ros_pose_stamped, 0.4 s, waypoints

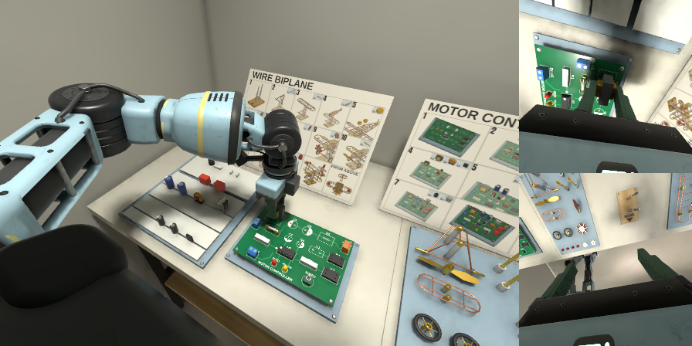R 413 -384 324, 0 0 -100, 0 -100 0, 110. L 513 205 49, 0 0 -100, 100 1 0, 31. Base. Head 31 41. Camera 173 44 490, 64 39 -66, 52 -85 0
right_pose: {position: {x: 0.4135, y: -0.3839, z: 0.3244}, orientation: {x: -1.000, y: 0.000, z: -0.001, w: 0.000}}
right_gripper: {position: 0.1100}
left_pose: {position: {x: 0.5133, y: 0.2047, z: 0.0493}, orientation: {x: 0.702, y: 0.712, z: 0.001, w: 0.002}}
left_gripper: {position: 0.0314}
base: {forward: 0.0000, left: 0.0000, turn_left: 0.000}
head: {pan: 0.548, tilt: 0.720}

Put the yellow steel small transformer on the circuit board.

right_pose: {position: {x: 0.4133, y: -0.3839, z: 0.3244}, orientation: {x: -1.000, y: 0.000, z: -0.001, w: 0.001}}
left_pose: {position: {x: 0.5134, y: 0.2054, z: 0.0447}, orientation: {x: 0.702, y: 0.712, z: 0.002, w: 0.004}}
left_gripper: {position: 0.0253}
